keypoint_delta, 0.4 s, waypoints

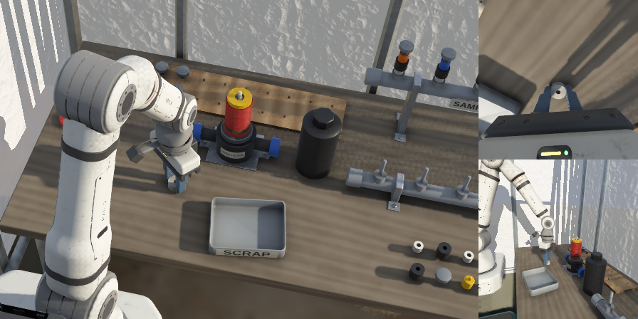R -52 1338 976, 1 100 0, -61 1 79, 29. Camera 1354, 5 79 61, 100 -6 0

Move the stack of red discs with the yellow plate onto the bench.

R500501500514500482486501518
